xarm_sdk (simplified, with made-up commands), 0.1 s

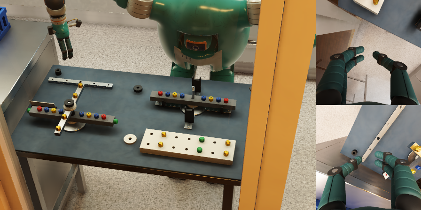R 308 -499 142, 0 0 -100, 80 59 0, 29, tips 0 -23 146, 12 23 146, -12 22 147. L 555 296 151, 4 -1 -100, -94 -34 -3, 19, tips 0 19 145, 12 -17 147, -12 -17 146. Base. Camera 1830 212 1303, -73 -17 -66, -19 98 -4
right.set_servo_cartesian([308.3, -498.9, 141.6, -179.7, -0.1, 126.5])
right.set_gripper_position(194)
right.move_thumb(0.0, -23.3, 145.7)
right.move_index(11.5, 22.8, 146.5)
right.move_middle(-11.5, 22.5, 146.7)
left.set_servo_cartesian([555.1, 296.2, 151.2, -178.2, -1.0, -69.9])
left.set_gripper_position(127)
left.move_thumb(0.0, 18.6, 145.1)
left.move_index(11.5, -17.5, 146.5)
left.move_middle(-11.5, -17.4, 146.4)
base.move(0.0, 0.0, 0.0)

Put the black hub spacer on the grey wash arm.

right.set_servo_cartesian([283.3, -540.8, 128.4, -179.8, -0.1, 129.7])
right.move_thumb(0.0, -23.4, 145.7)
right.move_index(11.5, 22.1, 146.5)
right.move_middle(-11.5, 22.0, 146.5)
left.set_servo_cartesian([555.2, 296.1, 151.2, -178.1, -1.0, -69.9])
left.set_gripper_position(128)
left.move_thumb(0.0, 18.4, 145.0)
left.move_index(11.5, -17.3, 146.6)
left.move_middle(-11.5, -17.2, 146.4)
